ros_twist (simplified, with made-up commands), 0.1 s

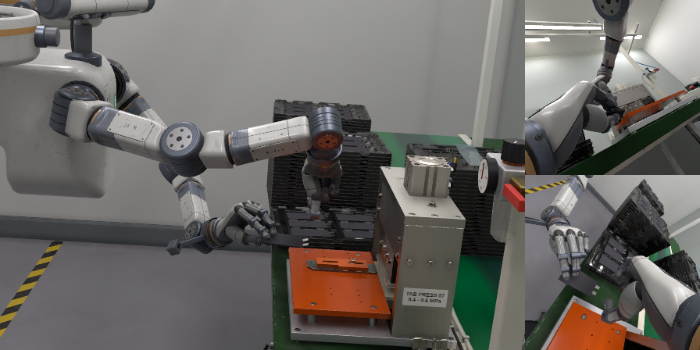R 543 -255 102, 5 -3 -100, 1 100 -3, 31, tips 16 15 107, 16 79 107, 6 44 74, -10 40 66, -22 39 59. L 457 -252 49, 72 -67 -17, -10 14 -98, 0, tips 15 -40 123, 23 -54 126, 6 -56 125, -10 -40 59, -21 -40 54. Camera 416 -1742 620, 2 96 -29, 100 0 6

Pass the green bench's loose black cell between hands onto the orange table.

right_twist: {linear: {x: 0.000, y: 0.000, z: 0.000}, angular: {x: 0.00, y: 0.00, z: 0.00}}
right_gripper: {position: 0.031}
right_thumb: {thumb_x: 0.000, thumb_y: 0.000, thumb_z: 0.000}
right_index: {index_x: 0.000, index_y: 0.000, index_z: 0.000}
right_middle: {middle_x: 0.000, middle_y: 0.000, middle_z: 0.000}
right_ring: {ring_x: 0.000, ring_y: 0.000, ring_z: 0.000}
right_little: {little_x: 0.000, little_y: 0.000, little_z: 0.000}
left_twist: {linear: {x: 0.041, y: -0.004, z: 0.113}, angular: {x: 0.00, y: -0.05, z: 0.00}}
left_gripper: {position: 0.000}
left_thumb: {thumb_x: 0.000, thumb_y: 0.000, thumb_z: 0.000}
left_index: {index_x: 0.000, index_y: 0.000, index_z: 0.000}
left_middle: {middle_x: 0.000, middle_y: 0.000, middle_z: 0.000}
left_ring: {ring_x: 0.000, ring_y: 0.000, ring_z: 0.000}
left_little: {little_x: -0.003, little_y: -0.008, little_z: -0.010}
